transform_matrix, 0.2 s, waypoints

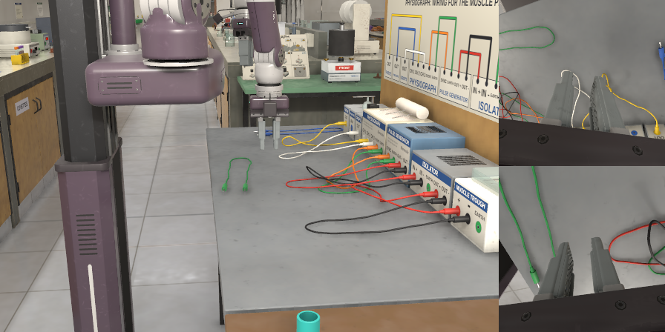R 269 137 872, 0 -1 -100, 100 -6 0, 24. L 240 469 1048, -1 -18 -98, 42 89 -17, 23. Base. Camera 101 -1259 1217, 8 96 -28, 100 -9 -1
right matrix: 0.056 0.998 -0.003 0.269 0.998 -0.056 -0.006 0.137 -0.007 -0.003 -1.000 0.872; gripper: 0.024
left matrix: -0.906 0.422 -0.015 0.240 0.418 0.891 -0.180 0.469 -0.063 -0.169 -0.984 1.048; gripper: 0.023
base: 0.000 0.000 0.000

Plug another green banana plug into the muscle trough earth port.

right matrix: 0.056 0.998 -0.005 0.271 0.998 -0.056 -0.008 0.139 -0.008 -0.005 -1.000 0.871
left matrix: -0.907 0.422 -0.017 0.243 0.418 0.890 -0.182 0.472 -0.062 -0.172 -0.983 1.046
base: -0.012 -0.014 0.000
